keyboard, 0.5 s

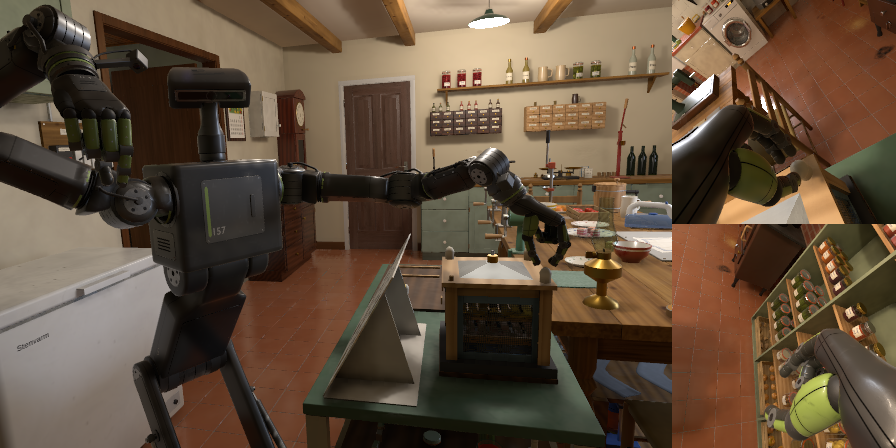R -299 27 608, 0 100 0, 71 0 -70, 22, tips 15 21 124, 15 72 125, 6 43 74, -10 40 66, -21 39 60. L 423 249 910, 3 100 -4, -98 4 21, 16, tips 15 -31 125, 24 -63 126, 6 -62 126, -10 -40 66, -21 -39 60. Base. Camera 514, -1 17 99, 100 4 0

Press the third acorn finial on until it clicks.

R> x1 L> x16 thumb 0 -8 0 index 0 9 0 middle 0 9 0
